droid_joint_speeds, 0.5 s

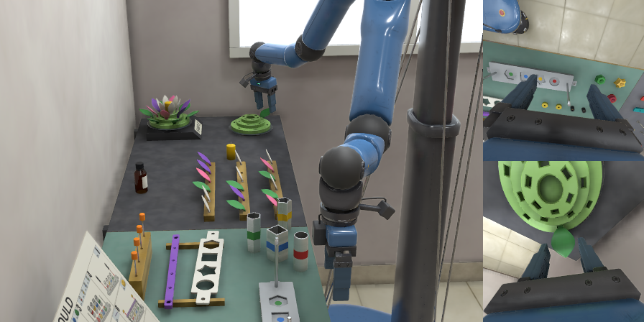R joints 61 28 54 -8 -80 76, 306 -682 885, -11 -10 -99, 71 -71 -1, 54. L joints 70 28 80 0 -108 -70, 255 699 1029, 0 0 -100, 0 100 0, 94. Torso joints 831. Base. Camera 446 1746 1729, -2 -92 -40, -100 2 -1

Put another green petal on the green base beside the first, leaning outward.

[-0.08, -0.30, 0.99, 0.01, -0.64, -0.42, 0.39, 0.00, 0.00, 0.00, 0.00, 0.00, 0.00, 0.00, 0.000, 0.000, 0.000, 0.000]
